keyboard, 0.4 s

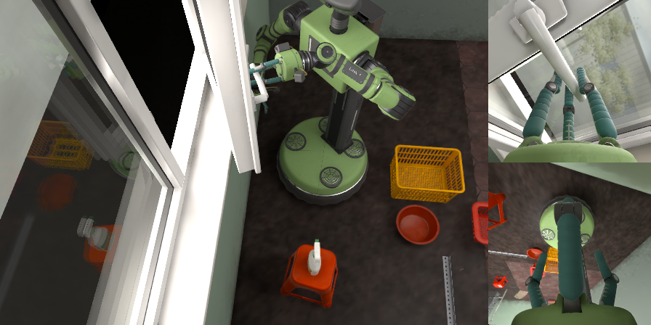R -75 1672 1151, 0 100 0, -61 0 79, 102. L -63 899 720, -93 -11 -35, 11 -99 4, 25. Camera 2463, -8 89 44, 100 9 0

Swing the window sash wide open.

L> d65 w34 q2 l1 x25
